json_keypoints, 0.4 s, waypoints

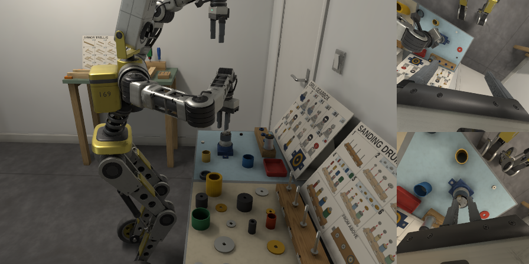R 388 -216 126, 0 0 -100, -67 74 0, 22. L 401 -47 452, 0 0 -100, 0 100 0, 110. Base. Camera 38 -1248 613, 21 88 -43, 97 -23 0
{"right": {"points": [387.9, -216.8, 245.6, 401.6, -231.9, 125.5, 373.6, -201.0, 125.6]}, "left": {"points": [400.9, -47.0, 572.4, 401.1, 17.9, 452.3, 401.2, -112.1, 452.4]}, "base": [0.0, 0.0, 0.000]}

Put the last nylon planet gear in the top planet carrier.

{"right": {"points": [352.7, -157.0, 249.3, 358.1, -177.3, 129.3, 347.5, -137.0, 129.3]}, "left": {"points": [401.1, -46.9, 572.2, 401.2, 18.0, 452.2, 401.2, -112.0, 452.3]}, "base": [0.1, 0.0, 0.000]}
